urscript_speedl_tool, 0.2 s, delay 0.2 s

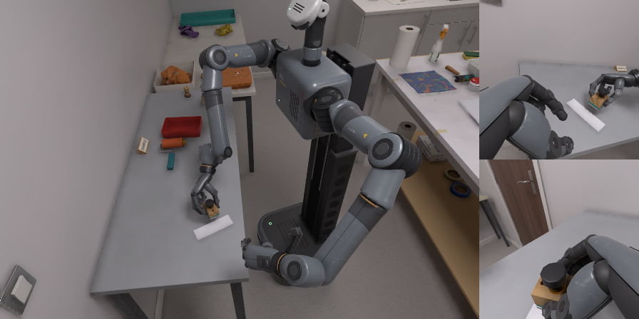R -169 922 693, 38 71 -59, -84 1 -54, 34, tips 17 18 123, 26 69 125, 6 69 125, -14 43 56. L -2 823 481, -5 67 74, 100 0 6, 12, tips 17 -26 123, 25 -67 125, 6 -44 75, -13 -40 67. Base. Camera 1873, -4 69 72, 100 6 0

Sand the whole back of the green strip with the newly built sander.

speedl(in_tool([-0.032, 0.004, 0.067, 0.00, 0.00, 0.00]), a=5) # right
rq_move(204) # right
set_thumb([0.000, 0.000, 0.000]) # right
set_index([0.000, 0.000, 0.000]) # right
set_middle([0.000, 0.000, 0.000]) # right
set_ring([0.000, 0.000, 0.000]) # right
speedl(in_tool([0.000, 0.000, 0.000, 0.00, 0.00, 0.00]), a=5) # left
rq_move(221) # left
set_thumb([0.000, 0.000, 0.000]) # left
set_index([0.000, 0.000, 0.000]) # left
set_middle([0.000, 0.000, 0.000]) # left
set_ring([0.000, 0.000, 0.000]) # left
set_base([0.000, 0.000, 0.00])
